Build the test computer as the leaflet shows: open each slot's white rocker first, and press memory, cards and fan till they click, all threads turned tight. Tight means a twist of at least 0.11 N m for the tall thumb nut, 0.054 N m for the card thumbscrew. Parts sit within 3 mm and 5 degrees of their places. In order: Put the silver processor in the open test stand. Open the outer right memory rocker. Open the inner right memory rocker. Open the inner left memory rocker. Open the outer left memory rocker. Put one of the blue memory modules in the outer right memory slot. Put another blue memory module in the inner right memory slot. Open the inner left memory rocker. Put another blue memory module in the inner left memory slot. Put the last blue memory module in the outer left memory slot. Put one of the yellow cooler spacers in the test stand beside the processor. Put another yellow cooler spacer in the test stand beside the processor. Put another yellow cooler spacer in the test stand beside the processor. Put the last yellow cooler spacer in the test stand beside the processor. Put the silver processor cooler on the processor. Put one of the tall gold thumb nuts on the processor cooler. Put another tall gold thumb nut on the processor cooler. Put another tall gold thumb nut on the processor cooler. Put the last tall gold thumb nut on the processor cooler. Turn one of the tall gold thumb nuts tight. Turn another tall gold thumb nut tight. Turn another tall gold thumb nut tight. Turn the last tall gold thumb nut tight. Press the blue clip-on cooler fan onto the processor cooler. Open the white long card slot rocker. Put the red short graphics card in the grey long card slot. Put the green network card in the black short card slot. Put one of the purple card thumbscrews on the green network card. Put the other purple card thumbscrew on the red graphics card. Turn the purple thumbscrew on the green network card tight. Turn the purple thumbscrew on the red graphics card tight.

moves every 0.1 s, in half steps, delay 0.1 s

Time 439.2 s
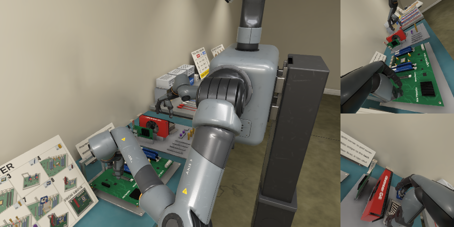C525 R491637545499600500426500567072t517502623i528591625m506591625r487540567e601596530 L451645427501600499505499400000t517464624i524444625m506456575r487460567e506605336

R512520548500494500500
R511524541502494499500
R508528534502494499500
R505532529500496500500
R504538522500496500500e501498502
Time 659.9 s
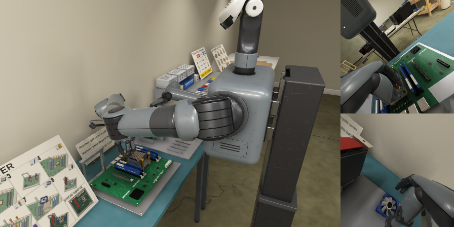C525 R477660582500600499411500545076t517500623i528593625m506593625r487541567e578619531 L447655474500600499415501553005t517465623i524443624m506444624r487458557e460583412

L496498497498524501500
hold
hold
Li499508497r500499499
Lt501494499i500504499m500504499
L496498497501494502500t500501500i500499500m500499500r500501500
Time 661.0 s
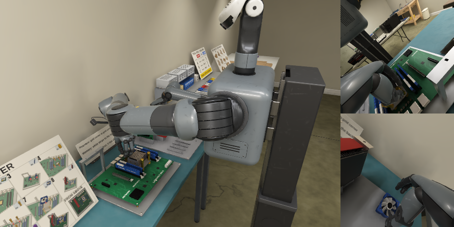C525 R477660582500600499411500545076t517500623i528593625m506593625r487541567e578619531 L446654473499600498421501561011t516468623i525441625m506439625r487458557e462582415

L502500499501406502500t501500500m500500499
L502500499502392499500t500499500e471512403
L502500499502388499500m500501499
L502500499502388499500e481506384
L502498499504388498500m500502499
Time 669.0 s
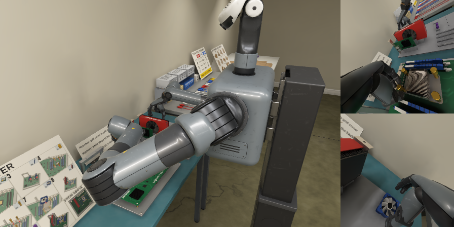C525 R477660582500600499411500545076t517500623i528593625m506593625r487541567e578620531 L448654473500600498534498406019t517471623i525436624m506436624r487460567e461597361

L497500504501388502500
L497498504499388503500
L499500503499386503500e523542598
L498500501499392503500
L498498501499406503500
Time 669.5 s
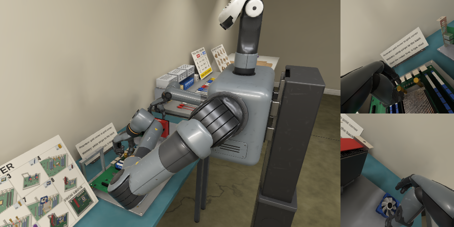C525 R477660582500600499411500545076t517500623i528593625m506593625r487541567e578620531 L448654474501600499598499481019t517471623i525436624m506436624r487460567e470614378

L500498500499432503500
L502500499498466501500
L501500497498490501500
hold
hold
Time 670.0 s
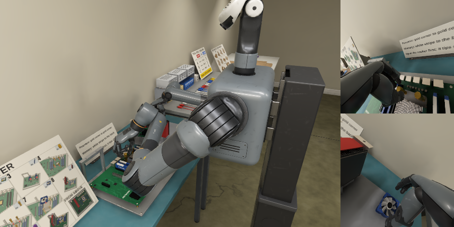C525 R477660582500600499411500545076t517500623i528593625m506593625r487541567e578620531 L448654474499600499595501530019t517471623i525436624m506436624r487460567e476619392

hold
L501502502t500499500i500502500m500502500
L501502502t500496500i500504500m500504500
L501502502i500504500m500504500
L500502500500504500500t500496500i500504500m500505500
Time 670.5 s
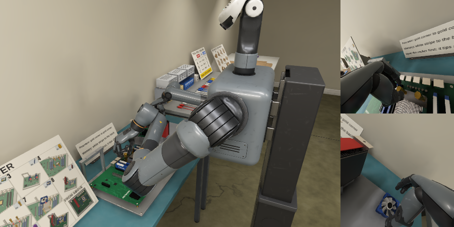C525 R477660582500600499411500545076t517500623i528593625m506593625r487541567e578620531 L448654474499600499595501530016t517470623i525437624m506438624r487460567e476619392

L500502500500508500500t500501500i500504500m500505500e492494493
L500502500500510500500i500505500m500505500e490492489
L499500498500516500500i500505500m500505500
L502500499500530500500i500505500m500499500
L502502499500562500500t500494499i500502499m500502499r500500499
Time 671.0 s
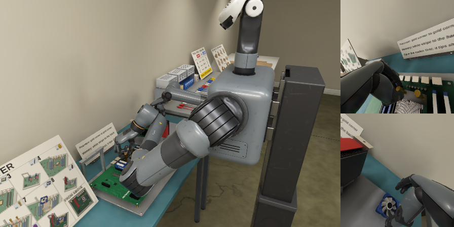C525 R477660582500600499411500545076t517500623i528593625m506593625r487541567e578619531 L447654474499600499597501522009t517470624i524443625m506444625r487460567e474617390

L502502499499592498500t501488497i500505497m500504497r500500497e466466412
L503500496499606498500t501484495i500507496m500507496
L503500496501610497500r500500497
L500498496501612497500i499509497m500507497r500500497e470434419
L500498496502610499500r500500497
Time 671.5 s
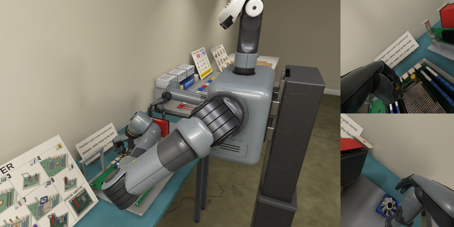C525 R477660582500600499411500545076t517500623i528593625m506593625r487541567e578619531 L448655474499600498583499444005t518465623i524443624m506445624r487460564e467608370

L500500496502604499500r500500497
L500500496499598498500r500500497
L497500495499592498500
L497500495501586497500r500499497
L495500494499582498500
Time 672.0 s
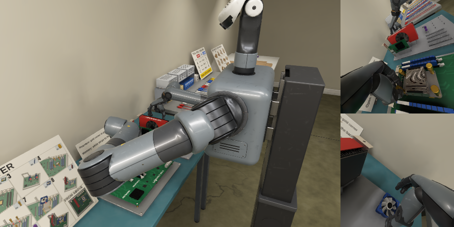C525 R477660582500600499411500545076t517500623i528593625m506593625r487541567e578619531 L448655474499600498501498400005t518465623i524443625m506445624r487460559e457588363

L495500494500584500500
L496498495499590498500t500488497r500499499
L496498495499596498500
L496498495499604498500
L496498495498610501500
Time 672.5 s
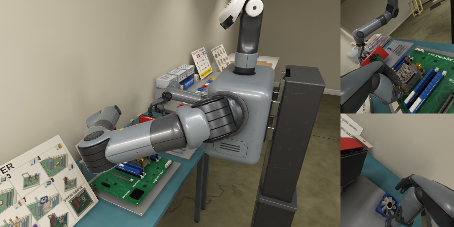C525 R477660582500600499411500545076t517500623i528593625m506593625r487541567e578619531 L447655473500600499427499432005t518465623i524442625m506444624r487458557e454585378

L496498497498610501500e511492619
L496500497497610499500
L495498498498610501500
L495498498498602501500e530484588
L496498497496588502500
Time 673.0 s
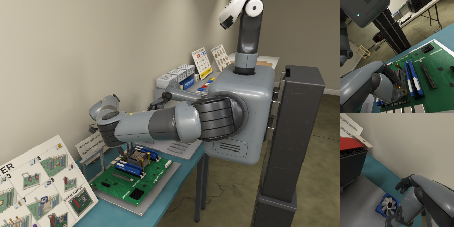C525 R477660582500600499411500545076t517500623i528593625m506593625r487541567e578619531 L447655474500600500404500529005t517465623i524443625m506444624r487458557e459584407

L496498497496560502500
L496498497498526501500
hold
hold
Lt501488496i499508497r500499500
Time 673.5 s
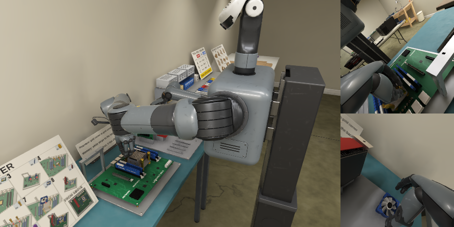C525 R477660582500600499411500545076t517500623i528593625m506593625r487541567e578619531 L447654474500600498427501568005t517465623i524443625m506444624r487458557e462582416

L496498497501496502500t500494498i500504498m500504498
L496498497501494502500t500501500i500499500m500499500r500501500
L496496497501492502500r500501500
L496496497500488500500t500502500i500498500m500499500
L496496497500482500500t500502500i500498500m500499500
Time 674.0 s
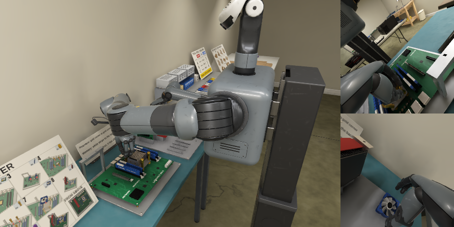C525 R477660582500600499411500545076t517500623i528593625m506593625r487541567e578619531 L447654474500600499425500566008t516467623i524442625m506442625r487458557e462582415

L499496498500470500500t500503500i500497500m500498499
L501496497500436500500i500495500m500495499r500501504e481502460
L499498498500404500500m500495499r500502506
L501500497500392500500r500501507
L503500496502388499500m500499500r500500506e472510389
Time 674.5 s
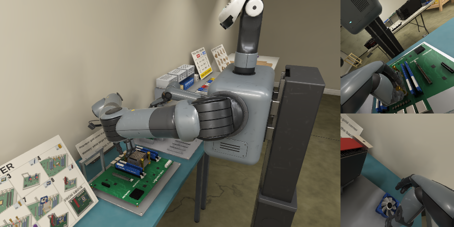C525 R477660582500600499411500545076t517500623i528593625m506593624r487541567e578619531 L446654473499600498403500525017t516470623i525437625m506436624r487459560e458583407

L504500498502386499500m500501500r500500504
L504498500502388499500
L504498500502390499500e497492393
L503498501503392501500
L503498501504400500500
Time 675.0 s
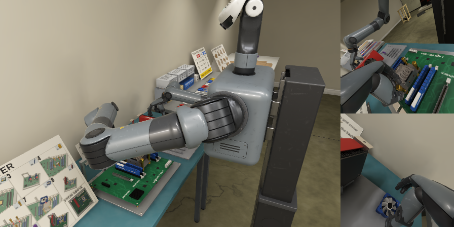C525 R477660582500600499411501545076t517500623i528593625m506593625r487541567e578619531 L447654473499600497429497430018t516470623i525436625m506436624r487460566e454584378

L504500500504410498500e513506436
L505500502504414498500e529556446
L504500503504414500500
L504498503503410501500e537576480
L504498505503404501500
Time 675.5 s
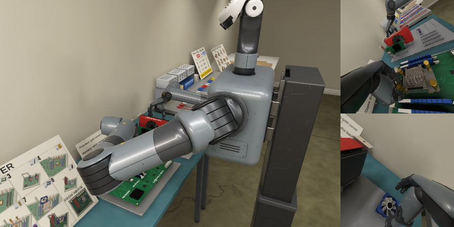C525 R477660582500600499411501545076t517500623i528593625m506593625r487541567e578619531 L447655473500600498508498400018t516470623i525436625m506436624r487460566e459590362

L503498505504394503500
L500498504502390504500
L500498504501388502500e531564572
L502500504501388502500e523548589
L502500504501390502500e523536598
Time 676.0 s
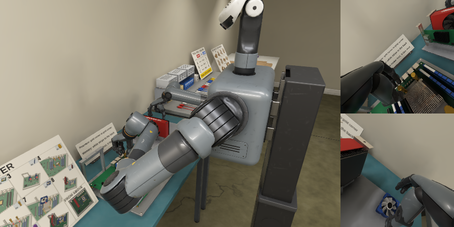C525 R477660582500600499411500545076t517500623i528593625m506593625r487541567e578619531 L447654474500600499587499450018t516470623i525436625m506436624r487460566e468611370

L502498504501400502500
L501498502498416501500
L502500499498446501500
hold
L500500500500496500500
